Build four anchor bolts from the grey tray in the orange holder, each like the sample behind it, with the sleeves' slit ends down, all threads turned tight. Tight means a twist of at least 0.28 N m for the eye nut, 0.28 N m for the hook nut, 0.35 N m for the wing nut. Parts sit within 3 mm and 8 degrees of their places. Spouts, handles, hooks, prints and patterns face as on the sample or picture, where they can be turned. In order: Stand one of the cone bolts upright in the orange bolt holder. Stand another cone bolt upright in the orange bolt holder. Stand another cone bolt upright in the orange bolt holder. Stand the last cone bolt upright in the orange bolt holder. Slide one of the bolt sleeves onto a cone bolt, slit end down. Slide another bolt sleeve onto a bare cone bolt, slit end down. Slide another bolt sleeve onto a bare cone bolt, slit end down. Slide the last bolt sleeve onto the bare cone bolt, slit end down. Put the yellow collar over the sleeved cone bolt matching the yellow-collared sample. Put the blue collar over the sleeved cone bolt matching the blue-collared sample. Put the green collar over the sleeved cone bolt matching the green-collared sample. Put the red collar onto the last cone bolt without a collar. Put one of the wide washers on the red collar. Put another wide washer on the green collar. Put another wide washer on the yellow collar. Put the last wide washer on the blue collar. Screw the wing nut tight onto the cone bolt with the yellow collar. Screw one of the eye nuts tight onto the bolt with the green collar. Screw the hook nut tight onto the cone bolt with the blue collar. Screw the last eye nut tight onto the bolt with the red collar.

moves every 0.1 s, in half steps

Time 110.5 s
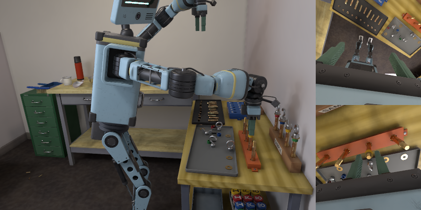C519 R591610478501600500474500404031e517547459 L556505596500600500510500401110e507483646

R475464555
R464488577e495490493
R459516589
R458530593
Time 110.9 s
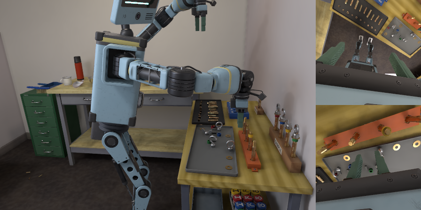C519 R583609495501600500474500403031e516546458 L556505596500600500510500401110e507483646

R456532595500498500500
R458530593
R458530593
R460534588e520514526
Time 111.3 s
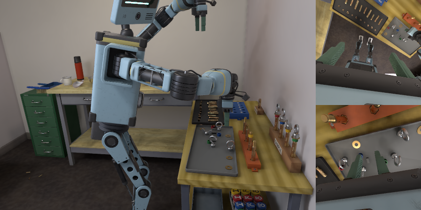C519 R574615515501600499475500403031e519550461 L556505596500600500510500401110e507483646

R463540579
R476542551
R490540520
R497526503
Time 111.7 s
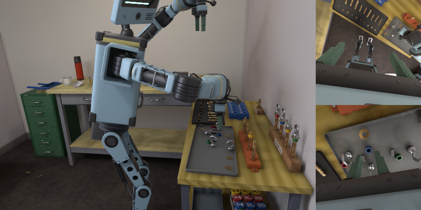C519 R570624524501600499475500403031e522554466 L556505596500600500510500401110e507483646

hold
hold
hold
R502510501
R502524501
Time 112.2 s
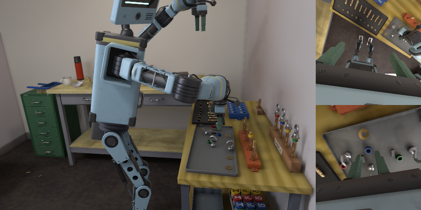C519 R570625524501600500475500403031e521555466 L556505596500600500510500401110e507483646

R500538500
R500542500500502500500
R500536500
R500524500
